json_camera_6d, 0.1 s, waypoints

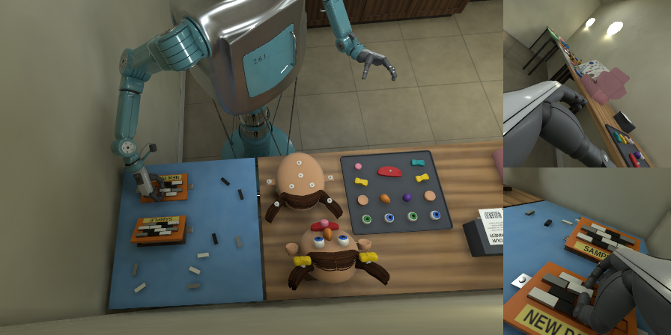R -330 91 1174, 46 33 82, 2 92 -38, 2, tips 18 34 106, 19 57 108, 6 45 64. L 506 -362 1239, 0 93 -38, -100 1 4, 96, tips 15 12 123, 21 -106 124, 4 -106 125. Base. Camera 1114, -6 -38 -92
{"right": {"position": [-0.330, 0.091, 1.174], "rotation": [0.890, -0.193, -0.414, 0.021, 0.923, -0.385], "gripper": 0.002, "thumb": [0.018, 0.034, 0.106], "index": [0.019, 0.057, 0.108], "middle": [0.006, 0.045, 0.064]}, "left": {"position": [0.506, -0.362, 1.239], "rotation": [-0.040, -0.377, -0.925, -0.999, 0.012, 0.038], "gripper": 0.096, "thumb": [0.015, 0.012, 0.123], "index": [0.021, -0.106, 0.124], "middle": [0.004, -0.106, 0.125]}, "base": [0.000, 0.000, 0.000]}

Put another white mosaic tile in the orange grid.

{"right": {"position": [-0.329, 0.092, 1.178], "rotation": [0.887, -0.201, -0.416, 0.027, 0.921, -0.389], "gripper": 0.000, "thumb": [0.019, 0.037, 0.105], "index": [0.019, 0.054, 0.106], "middle": [0.006, 0.045, 0.065]}, "left": {"position": [0.506, -0.362, 1.239], "rotation": [-0.040, -0.377, -0.925, -0.999, 0.012, 0.038], "gripper": 0.096, "thumb": [0.015, 0.012, 0.123], "index": [0.021, -0.106, 0.124], "middle": [0.004, -0.106, 0.125]}, "base": [0.000, 0.000, 0.000]}
